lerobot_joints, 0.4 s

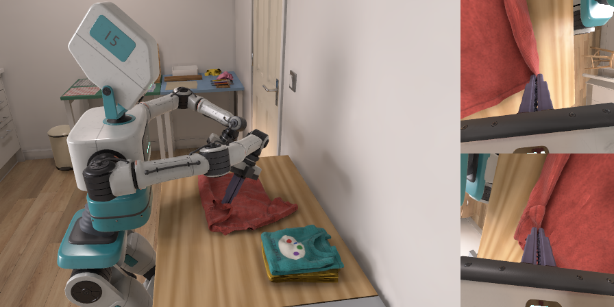R joints 93 -6 -104 53 -60 106 -54, 406 -5 58, -49 -21 -85, 79 32 -53, 3. L joints 94 49 -106 94 -64 103 -46, 342 275 43, -58 0 -82, -82 0 58, 3. Torso joints 269. Base. Camera 290 -1136 795, 11 90 -43, 99 -13 -2
{"right_j1.pos": 93.0, "right_j2.pos": -5.6, "right_j3.pos": -104.4, "right_j4.pos": 53.3, "right_j5.pos": -60.3, "right_j6.pos": 106.5, "right_j7.pos": -53.6, "right_grip.pos": 2, "left_j1.pos": 93.7, "left_j2.pos": 49.3, "left_j3.pos": -105.7, "left_j4.pos": 93.9, "left_j5.pos": -64.2, "left_j6.pos": 102.6, "left_j7.pos": -46.2, "left_grip.pos": 2, "t1.pos": 268.8, "forward.pos": 0.0, "left.pos": 0.0, "turn_left.pos": 0.0}

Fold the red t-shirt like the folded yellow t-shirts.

{"right_j1.pos": 92.5, "right_j2.pos": -7.0, "right_j3.pos": -104.7, "right_j4.pos": 49.8, "right_j5.pos": -60.9, "right_j6.pos": 107.1, "right_j7.pos": -55.6, "right_grip.pos": 0, "left_j1.pos": 93.6, "left_j2.pos": 49.0, "left_j3.pos": -105.7, "left_j4.pos": 93.1, "left_j5.pos": -64.3, "left_j6.pos": 102.8, "left_j7.pos": -46.7, "left_grip.pos": 0, "t1.pos": 268.8, "forward.pos": 0.0, "left.pos": 0.0, "turn_left.pos": 0.0}
